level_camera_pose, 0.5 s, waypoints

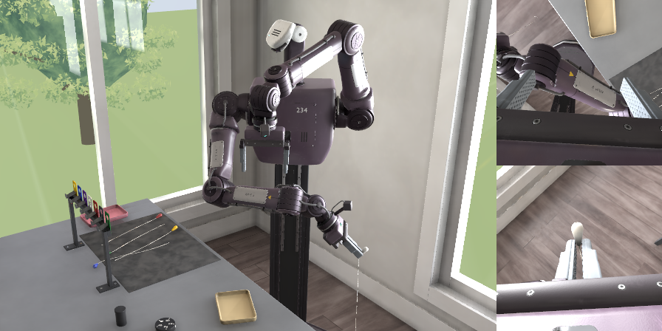R 339 893 1516, 70 71 -12, -17 -1 -99, 7. L 45 604 1505, 0 100 0, -99 0 11, 110. Camera 1049, 0 37 93, 100 0 0
R585723629570571488483499401007 L511651626500600500401500511110

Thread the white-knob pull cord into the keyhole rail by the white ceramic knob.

hold
